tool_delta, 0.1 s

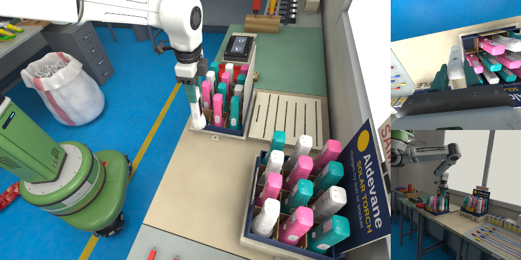R -50 425 482, 0 100 -1, 30 1 95, 38. Base. Camera 630, -8 78 62, 99 11 0

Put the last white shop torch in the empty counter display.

R505545502500501501463
